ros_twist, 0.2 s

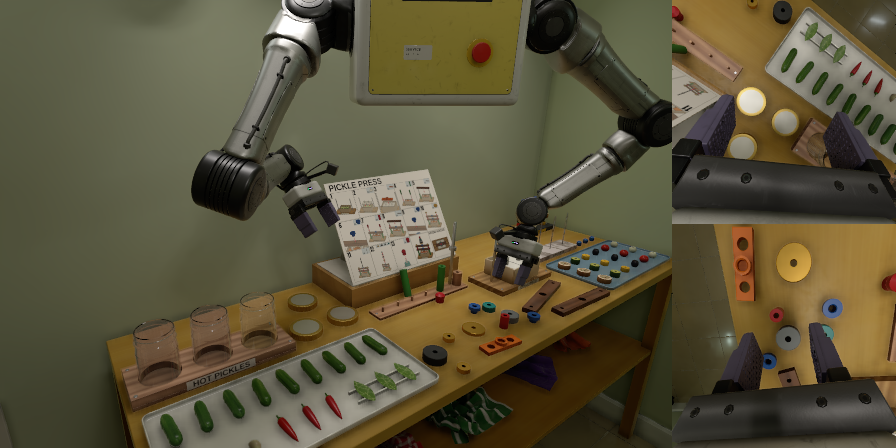R 89 -267 133, -22 31 -92, 81 58 0, 50. L 93 214 279, -35 -50 -79, -83 55 2, 94. Base. Camera -874 232 594, 95 -5 -31, -5 -100 0

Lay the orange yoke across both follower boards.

right_twist: {linear: {x: -0.175, y: 0.082, z: -0.122}, angular: {x: -0.06, y: -0.04, z: -0.24}}
right_gripper: {position: 0.050}
left_twist: {linear: {x: 0.000, y: 0.000, z: 0.000}, angular: {x: 0.00, y: 0.00, z: 0.00}}
left_gripper: {position: 0.094}
cmd_vel: {linear: {x: 0.000, y: 0.000}, angular: {z: 0.00}}
